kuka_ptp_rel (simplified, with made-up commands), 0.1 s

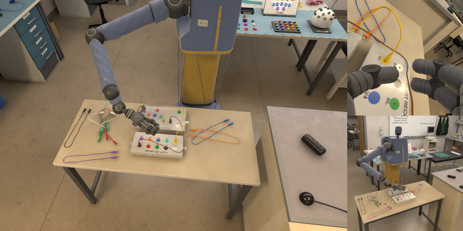R joints 56 70 -75 97 -26 34 107, 781 -332 152, 29 86 -41, 85 -4 52, 17, tips 0 -21 159, 15 19 160, -15 19 160. Torso joints 726. Base. Camera 1591 -227 1249, -64 -1 -77, -1 100 0

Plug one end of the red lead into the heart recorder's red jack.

PTP_REL {A1 3.21, A2 0.48, A3 -1.71, A4 -0.16, A5 -4.48, A6 -1.78, A7 -9.95}
